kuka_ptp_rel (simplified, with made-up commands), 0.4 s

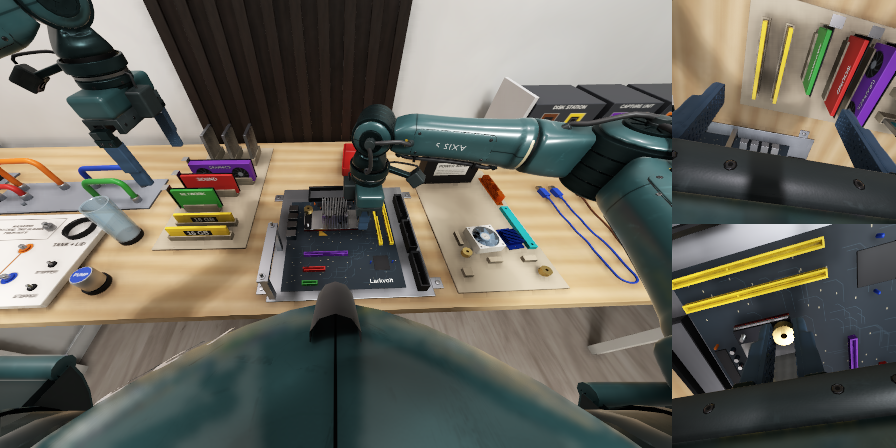R joints 88 25 -92 99 -92 88 164, 439 -60 44, 0 0 -100, -100 -1 0, 19. L joints 108 59 -92 96 101 -102 -50, 461 318 192, 0 0 -100, 100 3 0, 110. Torso joints 282. Base. Head 0 50. Camera 106 0 425, 64 0 -77, 0 -100 0

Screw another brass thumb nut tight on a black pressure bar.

R: PTP_REL {A1 0.12, A2 0.03, A3 0.03, A4 0.11, A5 0.03, A6 0.03, A7 -0.35}
R: GRIP(33.7)
